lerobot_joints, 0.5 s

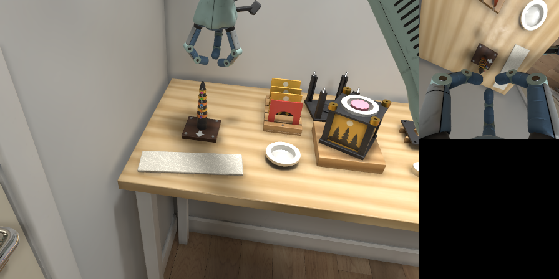R joints 7 35 71 1 65 -146, 584 -75 204, 1 0 -100, -75 66 -1, 25, tips 0 -21 132, 18 10 133, -18 10 132. Torso joints 268. Base. Camera -27 324 546, 66 -43 -61, -52 -85 3
{"j1.pos": 7.2, "j2.pos": 34.6, "j3.pos": 71.4, "j4.pos": 1.0, "j5.pos": 65.3, "j6.pos": -146.3, "grip.pos": 18, "thumb_x.pos": 0.0, "thumb_y.pos": -20.6, "thumb_z.pos": 132.2, "index_x.pos": 17.7, "index_y.pos": 10.2, "index_z.pos": 132.5, "middle_x.pos": -17.9, "middle_y.pos": 9.9, "middle_z.pos": 132.4, "t1.pos": 268.3, "forward.pos": 0.0, "left.pos": 0.0, "turn_left.pos": 0.0}

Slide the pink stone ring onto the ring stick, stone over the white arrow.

{"j1.pos": 10.7, "j2.pos": 24.7, "j3.pos": 83.1, "j4.pos": 1.5, "j5.pos": 63.8, "j6.pos": -149.9, "grip.pos": 17, "thumb_x.pos": 0.0, "thumb_y.pos": -20.6, "thumb_z.pos": 132.2, "index_x.pos": 18.0, "index_y.pos": 10.1, "index_z.pos": 132.5, "middle_x.pos": -17.2, "middle_y.pos": 10.0, "middle_z.pos": 132.3, "t1.pos": 268.2, "forward.pos": -0.3, "left.pos": 0.0, "turn_left.pos": 0.0}
